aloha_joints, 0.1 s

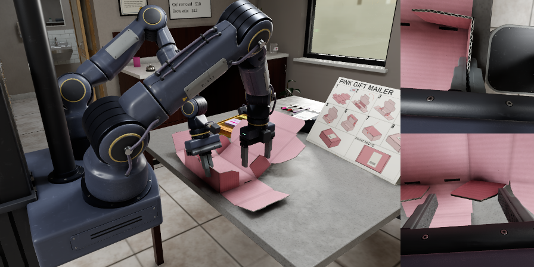R joints 0 56 13 86 -40 48 -53, 535 -106 85, 2 4 -100, 100 1 2, 89. L joints -11 58 13 110 -44 16 -29, 390 -41 50, 1 -34 -94, -100 1 -1, 3. Torso joints 578. Base. Camera -94 -783 545, 48 79 -37, 84 -53 -4
[-0.200, 1.016, 0.225, 1.924, -0.768, 0.282, -0.515, 0.02, -0.008, 0.976, 0.229, 1.500, -0.702, 0.831, -0.918, 0.81, 0.578, 0.000, 0.000, 0.000]

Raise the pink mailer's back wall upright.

[-0.203, 1.032, 0.210, 1.919, -0.768, 0.269, -0.503, 0.00, 0.005, 0.925, 0.240, 1.597, -0.686, 0.809, -0.904, 0.80, 0.577, 0.000, 0.000, 0.000]
